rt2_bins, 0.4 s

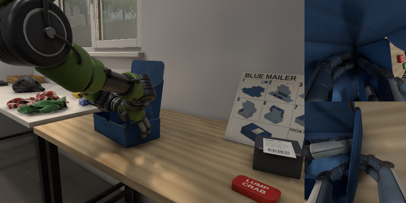R 448 -49 44, 45 17 -88, 11 -98 -14, 9, tips 0 -13 142, 12 14 144, -12 12 143. L 504 -22 25, 37 -59 -71, -19 -80 56, 10, tips 0 14 143, 12 -17 147, -12 -9 144. Base. Camera -72 -619 330, 70 68 -21, 70 -72 1

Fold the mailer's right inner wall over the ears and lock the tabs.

0 129 126 129 126 127 127 254 128 128 128 128 128 128 128 128 128 128 128 128 128 128 128 145 128 131 128 128 128 128 128 122 128 128 128 128
